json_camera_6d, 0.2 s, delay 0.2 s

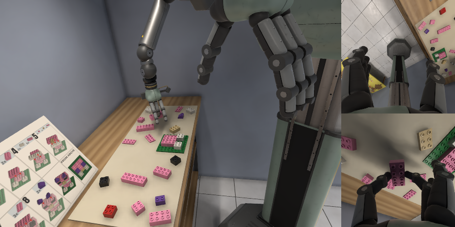R -78 2 1008, 11 87 47, 41 39 -82, 27, tips 0 -24 145, 23 79 145, 0 21 146, -23 80 145. L 102 -41 275, 12 88 46, -60 -31 73, 126, tips 0 76 145, 23 -74 147, 0 -74 147, -23 -74 147. Base. Camera 555, -11 -88 -46
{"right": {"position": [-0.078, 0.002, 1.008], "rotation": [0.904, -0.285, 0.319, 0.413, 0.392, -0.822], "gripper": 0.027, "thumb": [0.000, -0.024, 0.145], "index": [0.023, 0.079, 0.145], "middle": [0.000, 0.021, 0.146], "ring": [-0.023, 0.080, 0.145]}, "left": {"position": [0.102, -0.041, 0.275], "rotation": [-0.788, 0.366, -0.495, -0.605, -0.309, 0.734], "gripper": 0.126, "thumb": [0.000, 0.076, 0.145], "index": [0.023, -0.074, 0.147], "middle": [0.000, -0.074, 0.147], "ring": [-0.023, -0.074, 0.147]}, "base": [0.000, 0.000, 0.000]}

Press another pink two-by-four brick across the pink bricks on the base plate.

{"right": {"position": [-0.048, 0.023, 0.951], "rotation": [0.983, -0.171, 0.067, 0.139, 0.455, -0.880], "gripper": 0.012, "thumb": [0.000, -0.016, 0.142], "index": [0.023, 0.079, 0.145], "middle": [0.000, 0.009, 0.143], "ring": [-0.023, 0.079, 0.145]}, "left": {"position": [0.102, -0.042, 0.276], "rotation": [-0.788, 0.366, -0.495, -0.605, -0.309, 0.734], "gripper": 0.126, "thumb": [0.000, 0.076, 0.145], "index": [0.023, -0.074, 0.147], "middle": [0.000, -0.074, 0.147], "ring": [-0.023, -0.074, 0.147]}, "base": [0.000, 0.000, 0.000]}
